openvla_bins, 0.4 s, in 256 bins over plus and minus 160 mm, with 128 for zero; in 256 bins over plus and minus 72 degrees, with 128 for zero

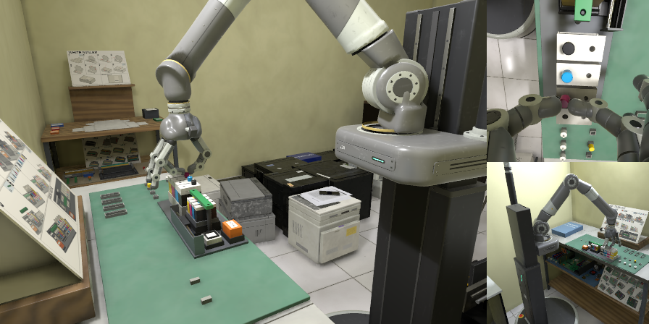R -167 33 934, 3 96 29, -89 16 -42, 6, tips 0 -20 158, 30 95 176, 0 10 159, -30 94 176. Camera 394, -3 -96 -28

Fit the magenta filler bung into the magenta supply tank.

128 120 125 128 128 128 22 128 113 134 128 128 128 128 146 137 128 128 128
